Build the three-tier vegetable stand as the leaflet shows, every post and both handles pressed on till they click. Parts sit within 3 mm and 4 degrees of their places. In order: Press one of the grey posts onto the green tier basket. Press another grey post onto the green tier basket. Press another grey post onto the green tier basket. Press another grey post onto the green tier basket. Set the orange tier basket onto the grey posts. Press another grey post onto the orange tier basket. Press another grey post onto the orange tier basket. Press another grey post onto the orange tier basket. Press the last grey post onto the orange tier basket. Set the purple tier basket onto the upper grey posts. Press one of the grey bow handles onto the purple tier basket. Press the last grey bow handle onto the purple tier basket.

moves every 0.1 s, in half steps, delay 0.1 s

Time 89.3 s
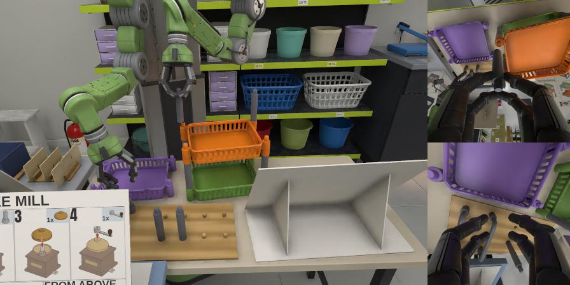C530 R424625417527596500590475536034t518475646i518525646m482525647r482475647e424559492 L467574455496594466599500490012t518514645i518486645m482495641r482505641e516554523

L504502524496500496500
L504502524
L504502519498500498500
L503504510
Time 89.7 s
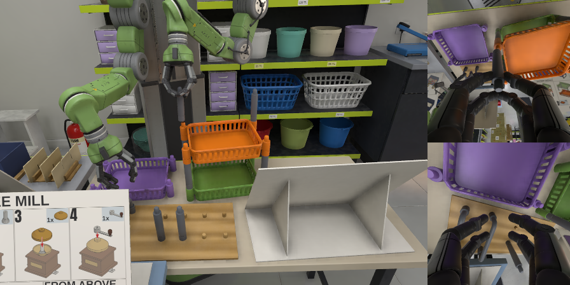C530 R424625417527596500590475536034t518475646i518525646m482525647r482475647e424559492 L468574459498593464599498490012t518514645i518486645m482495641r482505641e519554525

L500504504
L500508502
L500514502
L500518500
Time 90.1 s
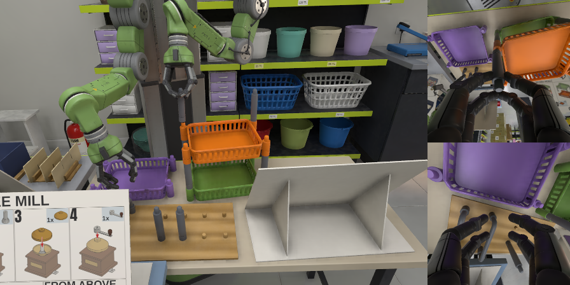C530 R424625417527596500590475536034t518475646i518525646m482525647r482475647e424559492 L468576460499593464599497490012t518514645i518486645m482495641r482505641e520555526

L500518502
hold
hold
hold
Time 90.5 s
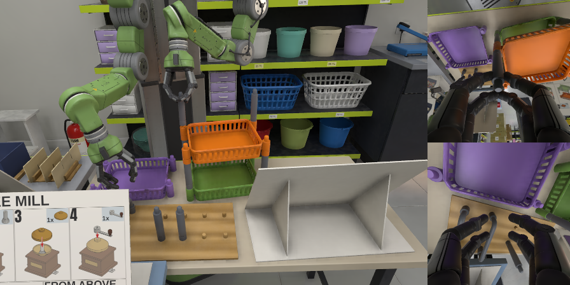C530 R424625417527596500590475536034t518475646i518525646m482525647r482475647e424559492 L468578460499593464599497490012t518514645i518486645m482495641r482505641e520556527

L500500500
hold
L500506502
L500512502
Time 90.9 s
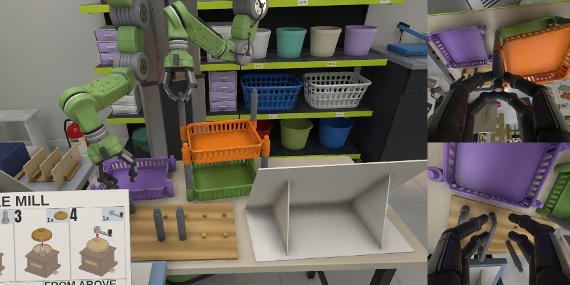C530 R424625417527596500590475536034t518475646i518525646m482525647r482475647e424559492 L468579460499593464599497490012t518514645i518486645m482495641r482505641e520556527

L500514502
L502512500
L502516502
L500520502i499539474
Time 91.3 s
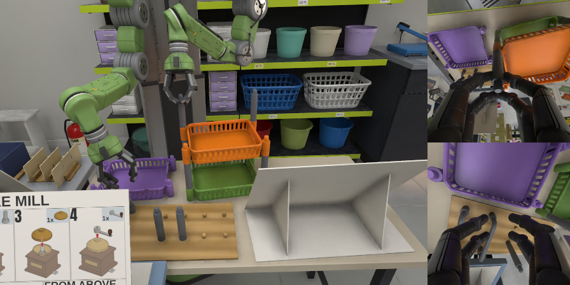C530 R424625417527596500590475536034t518475646i518525646m482525647r482475647e424558492 L468581460499593463599497490011t518513645i518486645m482495641r482505641e521557527

L502524502t501474486i500539476
L502526500
hold
hold
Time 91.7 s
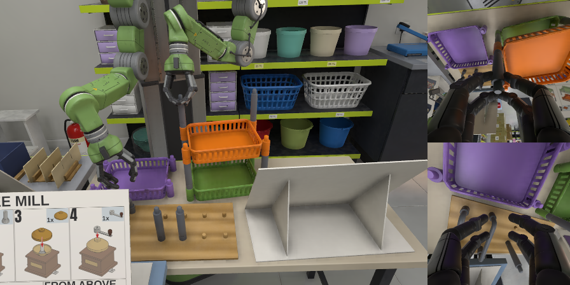C530 R424625417527596500590475536034t518475646i518525646m482525647r482475647e424558492 L468581460498593464599498490012t518513644i518486645m482495641r482505641e521557527

L504510502
L504496504
L502490502
L502488502
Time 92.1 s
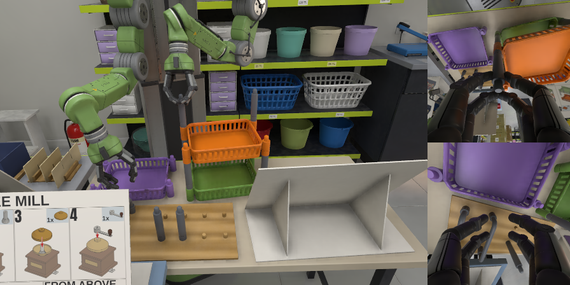C530 R424625417527596500590475536034t518475646i518525646m482525647r482475647e424559492 L468580460499593464599497490013t518514645i518485645m482495641r482505641e521557527

L502490502
hold
hold
hold
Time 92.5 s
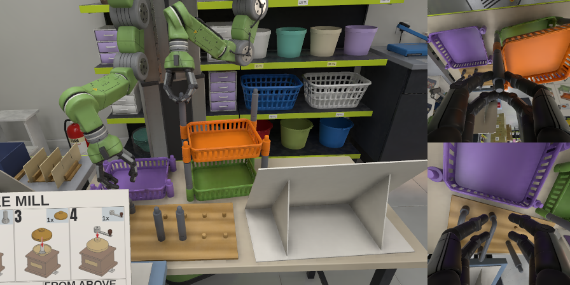C530 R424625417527596500590475536034t518475646i518525646m482525647r482475647e424559492 L468579460499593464599497490014t519515645i518485646m482495641r482505641e521557527

hold
L500498502
L500502502t500485493i500522490m500515492r500485492
L500508502t500499500i500501500m500501500r500499500
L500508502t500501500i500499500m500499500r500501500
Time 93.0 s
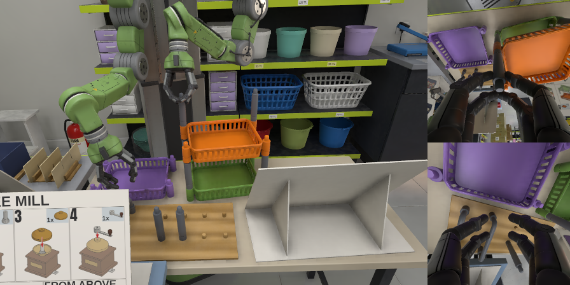C530 R424625417527596500590475536034t518475646i518525646m482525647r482475647e424559492 L468580460499593464599497490016t519516646i518484646m482495642r482505642e521557527

Lt500501500m500499500r500501500
Lt500502499i500500499m500499499r500501499
Lt500502500i500499500m500498500r500502500
Lt500507500i500493500m500489502r500511502
L502498502i500492500m500486504r500514504
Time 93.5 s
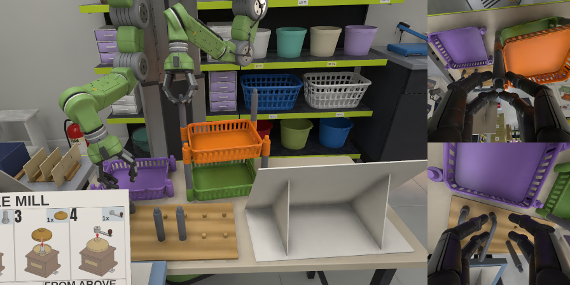C530 R424625417527596500590475536034t518475646i518525646m482525647r482475647e424559492 L468580460499593464599497490021t519519646i518481646m482492642r482508642e521557527

L501486506i500495500m500487504r500513504
L501468514m500492502r500508502
L500450518m500496501r500505501
L500438520
